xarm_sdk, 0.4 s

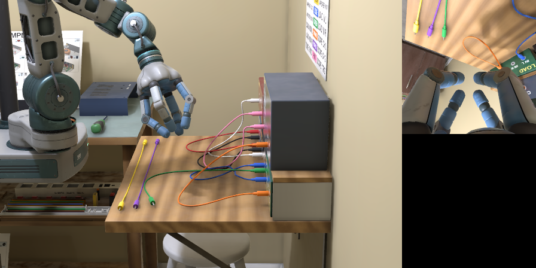R 447 -200 174, 34 -49 -80, 90 -7 43, 29, tips 0 -24 158, 24 0 158, 0 24 157, -24 0 158. Base. Camera 567 -1697 604, -4 96 -29, 100 3 -2
arm.set_servo_cartesian([447.2, -200.5, 174.5, 151.8, 24.8, 73.1])
arm.set_gripper_position(154)
arm.move_thumb(0.0, -24.2, 157.7)
arm.move_index(24.1, 0.0, 157.8)
arm.move_middle(0.0, 23.9, 157.5)
arm.move_ring(-23.9, 0.0, 157.5)
base.move(0.0, 0.0, 0.0)

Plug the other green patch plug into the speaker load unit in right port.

arm.set_servo_cartesian([395.8, -229.6, 103.7, 152.1, 25.2, 57.2])
arm.set_gripper_position(155)
arm.move_thumb(0.0, -24.8, 157.6)
arm.move_index(23.8, 0.0, 157.6)
arm.move_ring(-24.5, 0.0, 157.3)
